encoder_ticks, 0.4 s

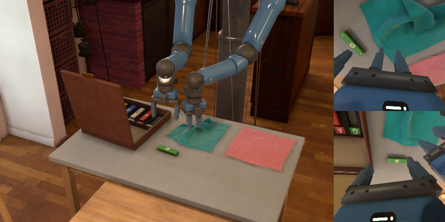R joints -2 15 93 0 -104 2, 537 -197 928, 7 -1 -100, 0 100 -1, 94. L joints -35 27 66 0 -92 70, 503 -76 874, 0 0 -100, -58 81 0, 32. Torso joints 766. Base. Camera 1999 265 1875, -82 -25 -52, -28 96 -2
2020,2213,3110,2043,869,2074,94,1653,2351,2794,2046,998,2849,32,766,0,0,2048

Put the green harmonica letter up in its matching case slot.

2022,2215,3107,2044,871,2073,94,1653,2354,2788,2046,1000,2849,32,766,-11,5,2113
